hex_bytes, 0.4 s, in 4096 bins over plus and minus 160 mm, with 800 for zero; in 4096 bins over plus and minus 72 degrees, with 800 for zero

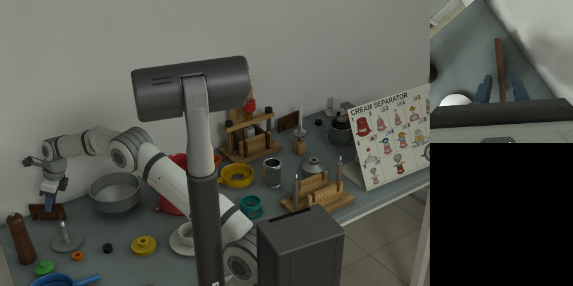R -601 1000 1315, -31 95 1, 5 0 100, 34. Base. Camera 1065, -3 52 85, 100 6 0

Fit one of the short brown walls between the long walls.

8028087F9800800800FED800800800
